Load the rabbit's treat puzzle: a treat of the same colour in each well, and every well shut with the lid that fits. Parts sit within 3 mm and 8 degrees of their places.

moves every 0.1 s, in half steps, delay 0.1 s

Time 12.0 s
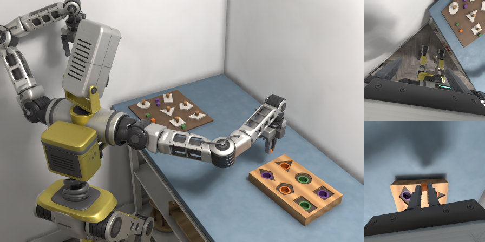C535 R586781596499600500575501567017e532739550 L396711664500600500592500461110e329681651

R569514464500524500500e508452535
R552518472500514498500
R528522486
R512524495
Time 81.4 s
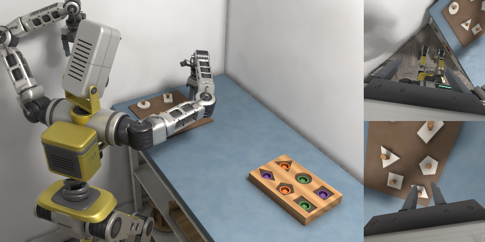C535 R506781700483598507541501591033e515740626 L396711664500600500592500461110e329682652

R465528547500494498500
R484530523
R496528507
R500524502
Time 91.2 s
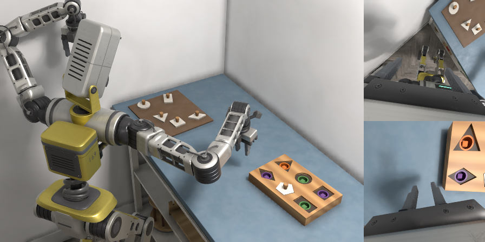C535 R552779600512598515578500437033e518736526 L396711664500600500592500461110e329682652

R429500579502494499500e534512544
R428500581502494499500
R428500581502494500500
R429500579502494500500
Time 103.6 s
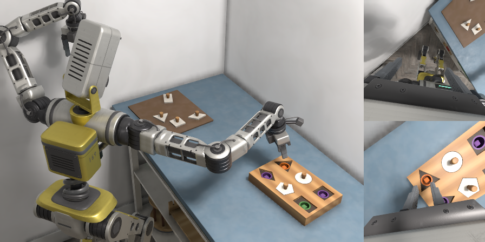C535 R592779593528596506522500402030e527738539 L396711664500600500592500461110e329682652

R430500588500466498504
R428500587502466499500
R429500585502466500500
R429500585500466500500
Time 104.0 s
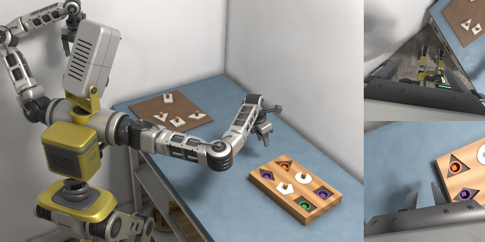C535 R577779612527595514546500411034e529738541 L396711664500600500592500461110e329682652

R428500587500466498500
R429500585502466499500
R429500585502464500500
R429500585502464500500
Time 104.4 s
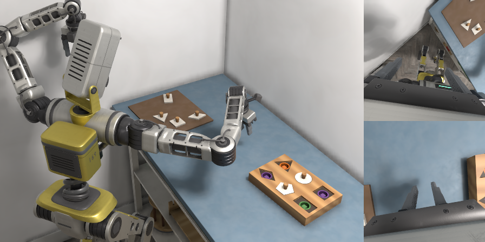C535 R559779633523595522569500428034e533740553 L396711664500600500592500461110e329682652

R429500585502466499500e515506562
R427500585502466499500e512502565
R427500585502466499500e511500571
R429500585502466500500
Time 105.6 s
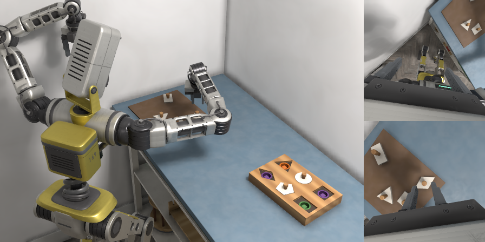C535 R513779687501594535600500496034e531743600 L396711664500600500592500461110e329682652

R428500583504466499500
R428500583504466501500
R428502583502468500500
R428504583502472500500
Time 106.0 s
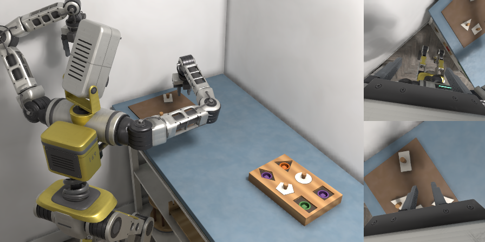C535 R497779705492593535598500522034e521743618 L396711664500600500592500461110e329682652

R433512578502480500500
R442522568502488500500
R456530551502494500500
R479532528
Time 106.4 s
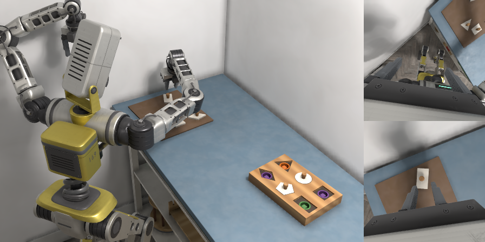C535 R481782723485593534592501538034e503743636 L396711664500600500592500461110e329682652

R493528511
R500524502
R500518500
hold
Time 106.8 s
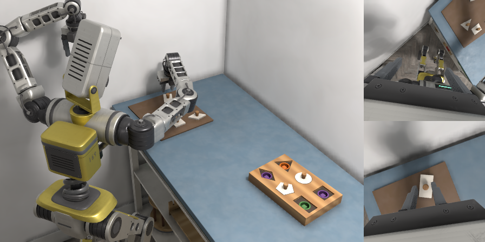C535 R479788726485593534592501538034e501745637 L396711664500600500592500461110e329682652

hold
hold
hold
hold
R502512500
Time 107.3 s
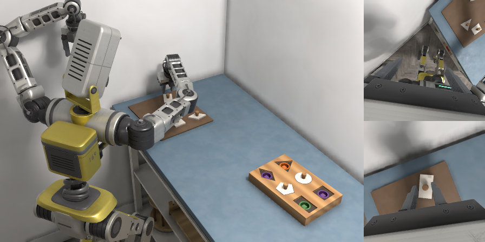C535 R479789726485593534592501538034e501746637 L396711664500600500592500461110e329682652

R502524500
R502528500
R500522500
R500520500
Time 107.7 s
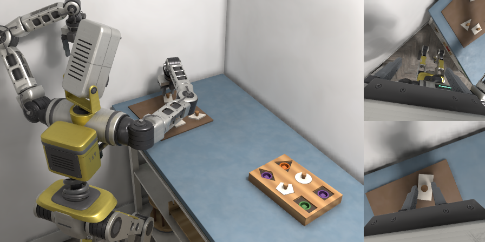C535 R479794726485593534592501538034e501748636 L396711664500600500592500461110e329682652

R500518500
R500512500
hold
hold
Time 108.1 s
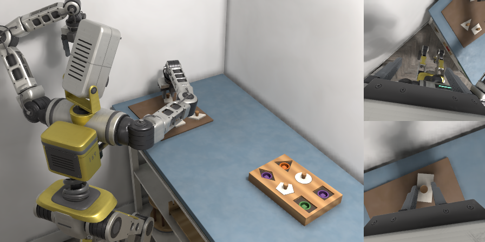C535 R479797726485593534592501538034e501750636 L396711664500600500592500461110e329682652

R500498500500500500479
hold
R500500500
hold
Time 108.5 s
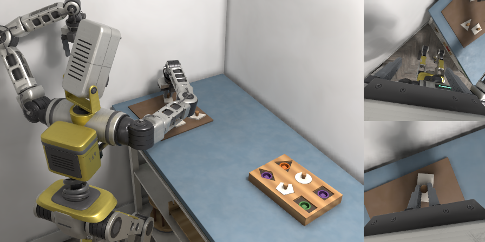C535 R479797726485593534592501538016e501750636 L396711664500600500592500461110e329682652

hold
R500500500500500500495
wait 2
R500478498500500500504
R503454495
R513430481
R526422463
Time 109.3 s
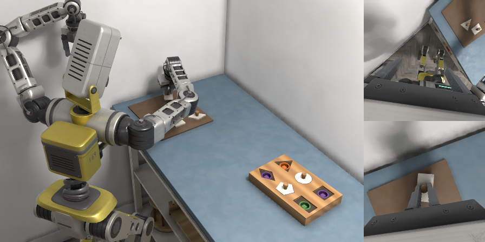C535 R480790725485593535592500538016e502747636 L396711664500600500592500461110e329682652

R542434440500502500500
R553456421500508500500
R560480410498518501500
R562494408498526501500
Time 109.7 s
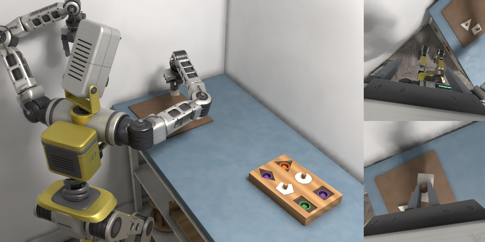C535 R490777711487592536594500534016e515743626 L396711664500600500592500461110e329682652

R561500412498532500500e558500416
R558502416500536500500e550494416
R557502420500538500500
R557502420498538501500
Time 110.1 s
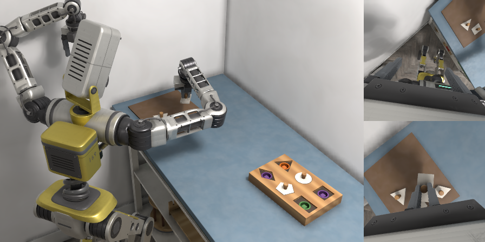C535 R505777689498592538600500506016e530742603 L396711664500600500592500462110e330682652

R557500420498538501500
R557502420498538500500
R557502420500538500500
R557502420500538500500
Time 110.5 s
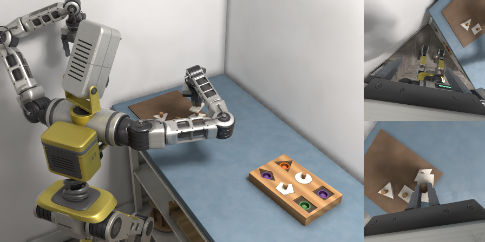C535 R516777674507593537598500480016e534742590 L396711664500600500592500461110e330682652

R555500419498538500500
R555500419498538500500
R555500419500538500500
R556500417500538500500
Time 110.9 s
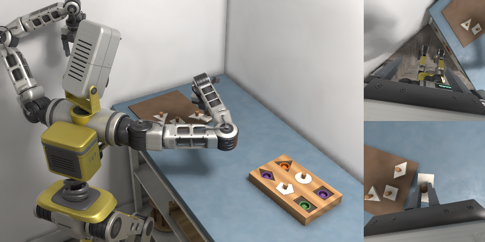C535 R529777654519593533586500450016e536741567 L396711664500600500592500461110e330682652

R556500417500538500500
R555500419500538500500
R555500419498538500500
R556500417498538501500
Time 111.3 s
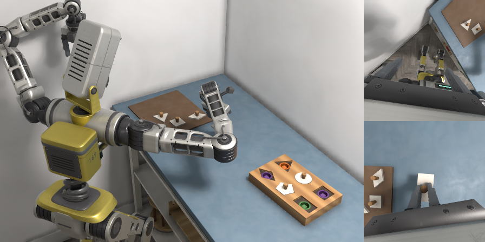C535 R540777638526592527571501430016e534740554 L396711664500600500592500461110e330682652

R556500417500538500500
R556500417500538500500
R554500417500538500500
R554500417498538500500
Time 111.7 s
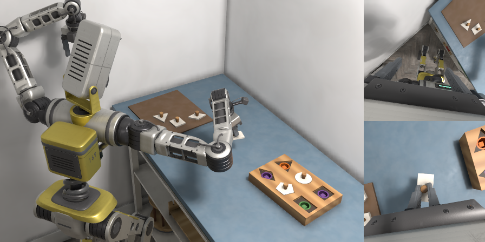C535 R554777617533593517544501410016e526738537 L396711664500600500592500461110e330682652

R554500417498538500500e475498459
R554500417500538500500
R554500417500538500500
R554500417498538500500
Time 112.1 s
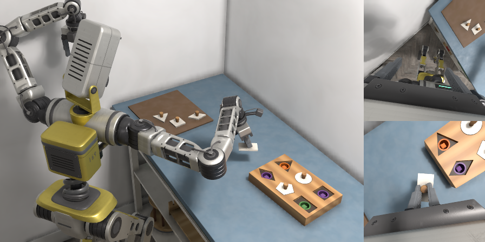C535 R564777601536593508520501402016e522737530 L396711664500600500592500461110e329682652

R554500419500538500500
R554500417500538500500
R552500416500538500500e489502487
R552500416498538500500e490502489
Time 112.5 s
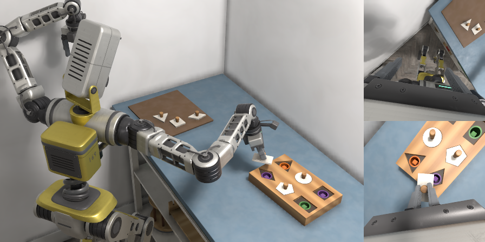C535 R577777580537593496488501401016e517736524 L396711664500600500592500461110e329682652

R552500416499538498500e495500495
R552498416500538498500
R552498416500538500500
R552500416498538500500
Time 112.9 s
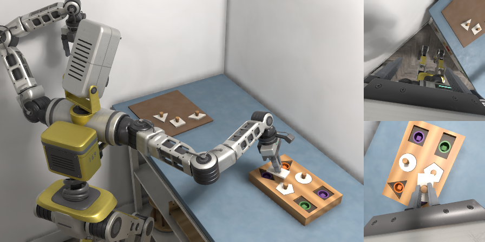C535 R589777562534593486459501409016e516736523 L396711664500600500592500461110e329682652

R555502413498534500500
R558506409500530498500
R554514417500520498500e511508513
R547520427498512500500
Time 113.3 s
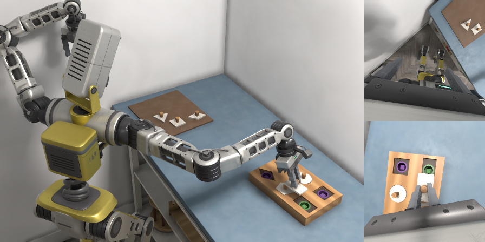C535 R601779542530593478440500420016e519736526 L396711664500600500592500462110e329682652

R532526454
R516528479
R505526495
R500520500
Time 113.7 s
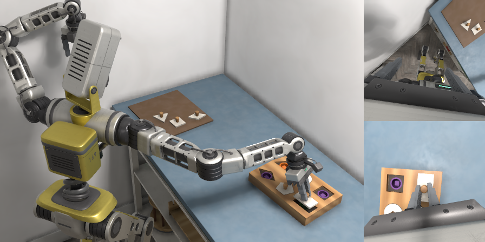C535 R605784536529593477438500421016e520737528 L396711664500600500592500461110e329682652

R500512500
hold
hold
R500500502
hold
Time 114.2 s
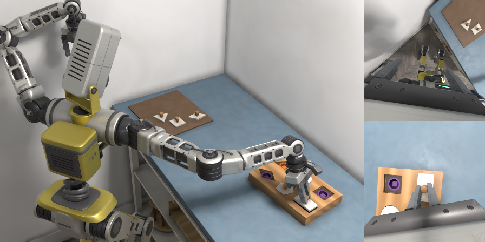C535 R605786536530593477439500421016e520737528 L396711664500600500592500461110e329682652

hold
hold
R502502500
R501504502
R501508502
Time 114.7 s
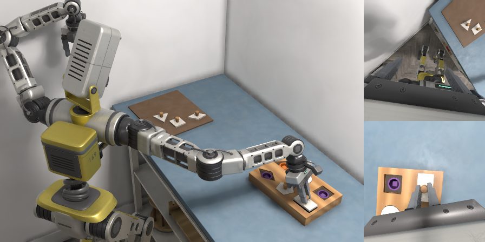C535 R606786536530593477439500421016e520737528 L396711664500600500592500461110e329682652

R502510500
R500512500
R498512500
R500508500
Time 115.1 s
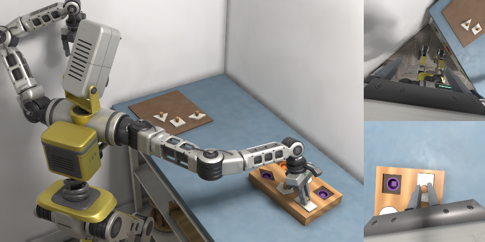C535 R606789536530593477439500421016e520737528 L396711664500600500592500461110e329682652

hold
R500500500
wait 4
R500500498
hold
hold
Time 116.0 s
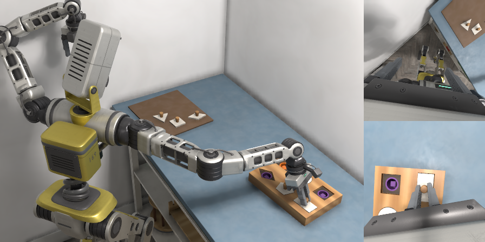C535 R606789536530593477439500421016e520737528 L396711664500600500592500461110e329682652

hold
R498500500500500500514
hold
R500500500
hold
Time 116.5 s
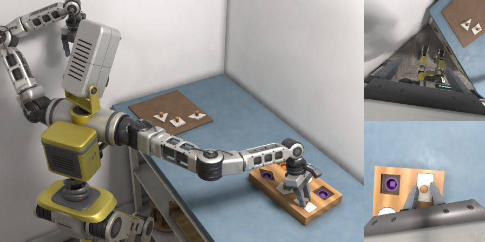C535 R605789536530593477439500421030e520737528 L396711664500600500592500461110e329682652

R500490502
R497470503
R483456518
R460456544e484496482
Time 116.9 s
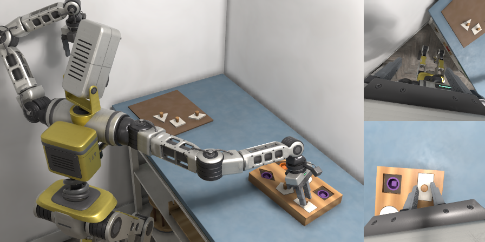C535 R605785536530593477439500421030e520736527 L396711664500600500592500461110e329682652

R443466564e483500479
R434482574502496500500
R430496579503490503500
R429500583503486505500
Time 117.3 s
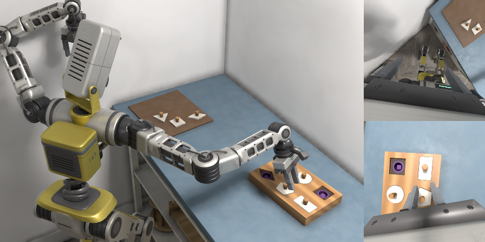C535 R592779551530593478441500420030e516735523 L396711664500600500592500461110e330682652

R428502583502482507500e495502495
R427502585504476507500e499508498
R427502585504474507504e503506503
R427502585504476507500e508504508
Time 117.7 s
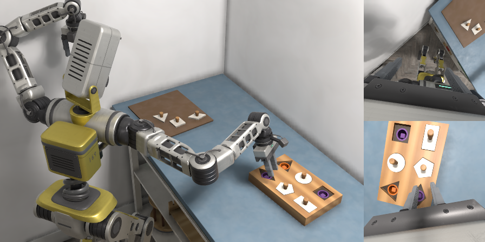C535 R577779569530594485454500411030e515736522 L396711664500600500592500461110e329682652

R427504585504476509500e515502516
R426502582504474509500e519506521
R426502582502474509500
R428502583502476509500
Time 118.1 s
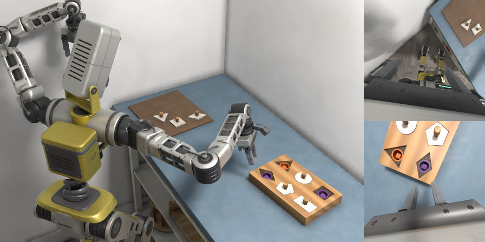C535 R561779587527596492471500404034e519737526 L396711664500600500592500461110e329681652

R428502583502476509500
R428500581502474509500
R428500581502474507500
R428500583502476507500
